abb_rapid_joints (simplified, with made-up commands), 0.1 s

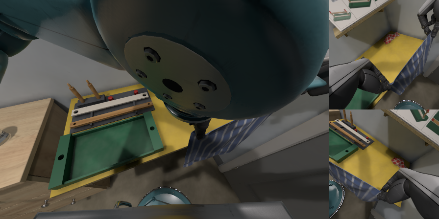R joints 106 81 -62 127 106 -97 38, 367 -312 258, -36 5 -93, 91 23 -34, 0, tips 16 40 125, 16 53 126, 7 45 63. L joints 125 2 -76 122 94 -93 133, 292 -81 258, -27 -25 -93, -95 -7 29, 0, tips 15 -40 125, 17 -52 126, 6 -45 63. Torso joints 214. Base. Head -2 52. Camera 183 -3 480, 62 -2 -79, -4 -100 0
T_ROB_R: MoveAbsJ [106.1,81.0,-62.4,126.7,105.8,-96.8,38.4], v10, fine, tool0;
T_ROB_R: g_MoveTo 0.0;
T_ROB_R: Set_thumb [15.8,40.4,124.9];
T_ROB_R: Set_index [16.4,52.5,125.9];
T_ROB_R: Set_middle [6.5,44.9,62.8];
T_ROB_L: MoveAbsJ [125.4,2.3,-76.3,122.2,94.2,-92.7,132.5], v10, fine, tool0;
T_ROB_L: g_MoveTo 0.0;
T_ROB_L: Set_thumb [15.1,-40.1,125.3];
T_ROB_L: Set_index [16.5,-51.6,125.6];
T_ROB_L: Set_middle [6.2,-44.9,62.9];
Set_torso [214.1];
Set_base [0.0,0.0,0.0];
Set_head [-2.0,52.0];

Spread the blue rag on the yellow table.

T_ROB_R: MoveAbsJ [100.8,84.2,-66.4,131.1,99.6,-89.0,38.1], v300, fine, tool0;
T_ROB_R: g_MoveTo 0.6;
T_ROB_R: Set_thumb [16.7,53.1,120.5];
T_ROB_R: Set_index [19.2,39.5,121.2];
T_ROB_R: Set_middle [6.5,44.1,63.3];
T_ROB_L: MoveAbsJ [121.9,1.7,-82.8,125.4,87.8,-89.6,135.4], v300, fine, tool0;
T_ROB_L: Set_thumb [16.2,-54.0,120.7];
T_ROB_L: Set_index [18.6,-39.2,121.4];
T_ROB_L: Set_middle [6.2,-44.1,63.4];
Set_torso [211.2];
Set_base [-0.3,0.2,0.0];
Set_head [-2.0,51.9];
